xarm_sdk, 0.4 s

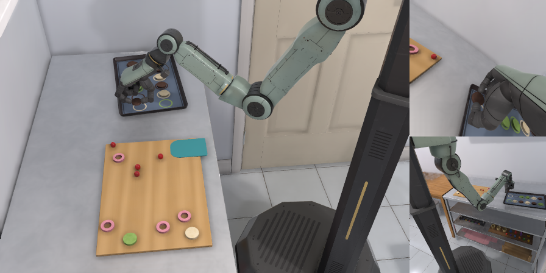R 671 139 846, 1 1 -100, 88 47 2, 16, tips 22 30 129, 23 79 131, 8 52 85, -14 49 76. Base. Camera -112 1126 1796, 35 -66 -67, -89 -46 0
arm.set_servo_cartesian([671.4, 139.1, 846.4, 179.0, -0.4, 117.9])
arm.set_gripper_position(122)
arm.move_thumb(21.9, 30.4, 128.6)
arm.move_index(23.1, 79.4, 130.5)
arm.move_middle(7.9, 52.5, 84.9)
arm.move_ring(-13.5, 48.6, 75.9)
base.move(0.0, 0.0, 0.0)

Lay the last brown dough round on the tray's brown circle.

arm.set_servo_cartesian([714.2, 74.5, 837.7, 178.6, 0.2, 117.4])
arm.set_gripper_position(118)
arm.move_thumb(21.9, 30.8, 128.3)
arm.move_index(23.0, 78.6, 130.1)
arm.move_middle(7.8, 52.5, 84.8)
arm.move_ring(-13.5, 48.6, 76.2)
